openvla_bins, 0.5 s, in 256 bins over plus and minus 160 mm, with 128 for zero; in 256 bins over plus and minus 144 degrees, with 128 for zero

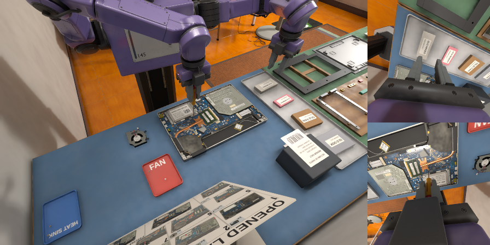R 32 -92 647, 5 62 78, -91 35 -23, 16. L 365 -217 749, 4 62 78, 64 59 -49, 34. Base. Camera 1390, -4 -62 -78

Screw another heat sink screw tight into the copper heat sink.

128 129 127 126 92 83 1 128 128 128 128 128 128 93 128 128 128
